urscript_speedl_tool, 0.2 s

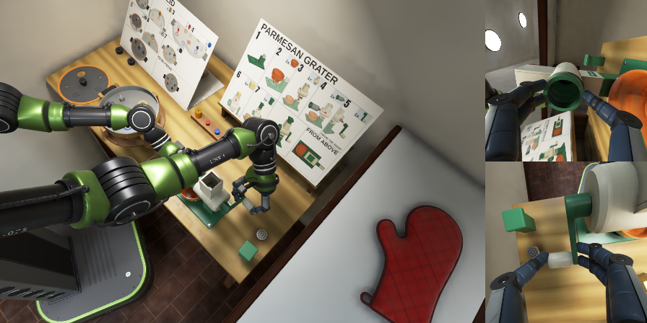R 93 845 280, -27 93 -25, -68 0 73, 39, tips 0 -34 145, 12 21 145, -12 23 146. L -47 821 335, 72 -3 -69, 3 100 -1, 50, tips 0 31 144, 12 -36 146, -12 -36 146. Camera 961, 9 90 43, 100 -10 0

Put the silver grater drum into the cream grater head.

speedl(in_tool([-0.009, -0.028, 0.003, -0.03, -0.01, -0.18]), a=5) # right
rq_move(208) # right
set_thumb([0.000, 0.000, 0.000]) # right
set_index([0.000, 0.000, 0.000]) # right
set_middle([0.000, 0.000, 0.000]) # right
speedl(in_tool([0.000, -0.002, -0.026, 0.00, 0.00, 0.00]), a=5) # left
rq_move(184) # left
set_thumb([0.000, 0.000, 0.000]) # left
set_index([0.000, 0.000, 0.000]) # left
set_middle([0.000, 0.000, 0.000]) # left
